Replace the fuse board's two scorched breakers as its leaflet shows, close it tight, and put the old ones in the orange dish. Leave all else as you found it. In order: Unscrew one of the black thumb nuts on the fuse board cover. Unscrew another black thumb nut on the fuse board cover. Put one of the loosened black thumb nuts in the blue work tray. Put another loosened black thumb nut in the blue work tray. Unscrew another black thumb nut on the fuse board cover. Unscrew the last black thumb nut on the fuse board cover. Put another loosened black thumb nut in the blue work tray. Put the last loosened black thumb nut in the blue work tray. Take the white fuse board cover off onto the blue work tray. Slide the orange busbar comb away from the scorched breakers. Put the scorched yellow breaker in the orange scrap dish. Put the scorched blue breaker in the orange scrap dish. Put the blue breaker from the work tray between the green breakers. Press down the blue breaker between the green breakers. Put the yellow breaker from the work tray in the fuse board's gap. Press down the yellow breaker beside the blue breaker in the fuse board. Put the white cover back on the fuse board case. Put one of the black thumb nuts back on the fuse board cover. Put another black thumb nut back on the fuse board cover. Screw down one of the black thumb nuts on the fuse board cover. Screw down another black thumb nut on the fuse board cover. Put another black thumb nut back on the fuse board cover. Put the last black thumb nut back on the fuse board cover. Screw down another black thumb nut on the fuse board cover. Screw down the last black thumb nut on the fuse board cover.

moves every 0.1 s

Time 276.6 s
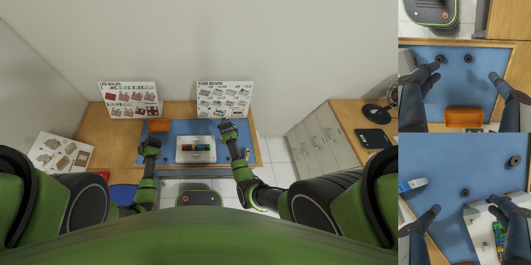C563 R546724363500600501483501401098t500442646i512557647m488557647e559652262 L427725324499600500400499507099t500559646i512443647m488443647e451652239 E500563

R517450478500524500500t500480500i500519500m500519500 L549481511499529500500t500519500i500481500m500480500
R526464467499537500500t500487499i500513499m500513499 L555492513500533499500t500512500i500488500m500488500
R532477460500546500500t500495499 L558496513500534499500t500505500i500495500
R537487456500552500500 L559499512500534499500m500499500
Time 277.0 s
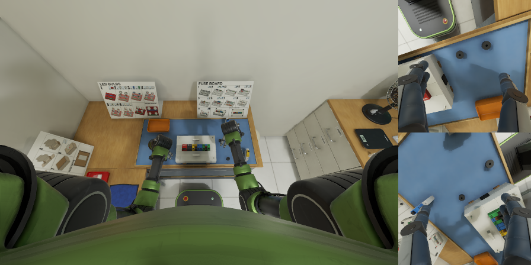C563 R553712353499600500448500415126t500425646i512574646m488574646e560653254 L444722329499600499408499540126t500575646i512426647m488426647e450652237 E500563

R538492454500554500500 L559500512500534499500
R539494454500555500500 L559500513500535499500
R539495455500555499500 L559500513500535499500
R536496458499551499500 L559500514500535499500
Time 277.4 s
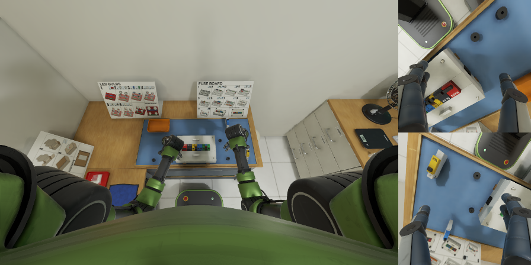C563 R565710340499600501410499457126t500425645i512574646m488574646e561653247 L462722333499600499429500571126t500575646i512426647m488426647e448652240 E500563

R531496463499544499500 L559500513500535499500
R521498474499530499500 L559500513500534499500
R512499485499517499500 L559500513500534499500
L559500513500534498500
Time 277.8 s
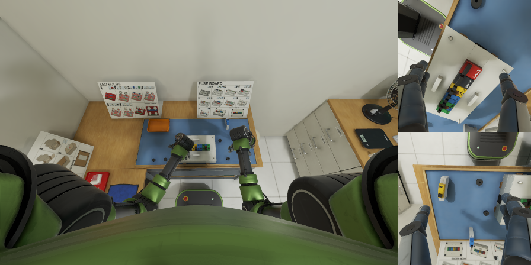C563 R571710332500600501401500488126t500425645i512574646m488574646e561653243 L480722338499600499460500592126t500575646i512426647m488426647e449653245 E500563

L557500513500534499500
L553500512500532499500
L545500510500527499500
L531499506501519499500
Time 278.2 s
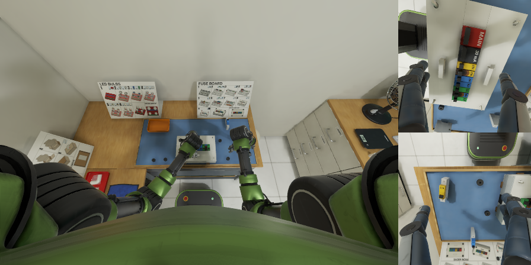C563 R572710332500600500401500489126t500425645i512574646m488574646e561653243 L496723342499600499492501600126t500575646i512426647m488426647e453653251 E500563

L517499503
hold
L502499499500501499500
L500500499
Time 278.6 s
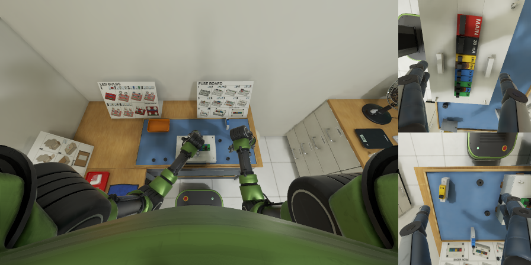C563 R572710332500600500401500489126t500425645i512574646m488574646e561653244 L499723343499600500498500600126t500575646i512426647m488426647e454653253 E500563

hold
hold
Lt500504498i500495498m500495498
Lt500514492i500486492m500486492
Lt500522485i500478486m500477486
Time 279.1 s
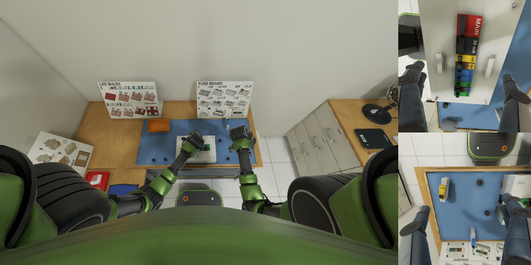C563 R572710332500600500401500489126t500425645i512574646m488574646e561653243 L499723343500600500498500600126t500584641i512418642m488418643e454652253 E500563

Lt500522483i500477484m500477484
Lt500515488m500484488
hold
hold
